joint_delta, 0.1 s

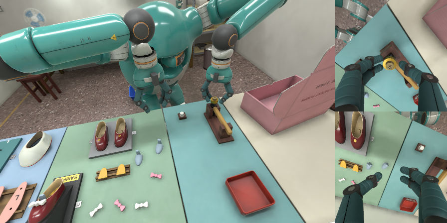R joints 126 91 -71 136 112 -91 -16, 370 -223 184, -1 -1 -100, 0 100 -1, 39, tips 0 -29 146, 12 28 147, -12 28 147. L joints 142 49 -99 118 -74 69 118, 409 24 106, 0 0 -100, 90 43 0, 34, tips 0 26 145, 12 -25 146, -12 -25 147. Torso joints 308. Base. Camera 727 -362 507, -65 33 -69, 54 84 -10

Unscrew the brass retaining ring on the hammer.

R500500500500500500500501i500501500m500501500 L473500532500484526229501t500501500i500500500m500500500 B500500500
